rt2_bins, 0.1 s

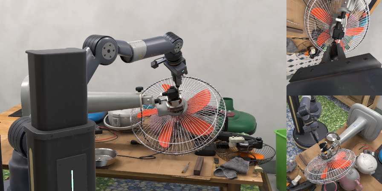R 204 -707 359, 40 -48 -78, 89 2 45, 21. Camera -1120 416 683, 79 -57 -22, -58 -82 1

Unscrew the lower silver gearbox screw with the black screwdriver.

0 128 128 128 148 108 92 254
